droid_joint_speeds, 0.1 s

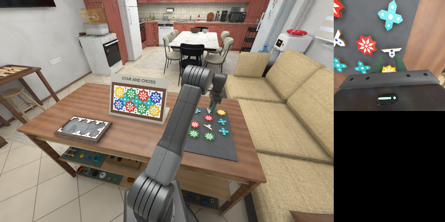R joints 40 62 41 1 78 -118, 553 -493 53, 0 2 -100, 98 -20 -1, 34. Torso joints 342. Base. Camera -85 -21 633, 75 -16 -64, -21 -98 0

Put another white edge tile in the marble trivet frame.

[0.01, 0.05, -0.06, 0.00, 0.02, -0.01, 0.69, 0.000, 0.000, 0.000, 0.00]
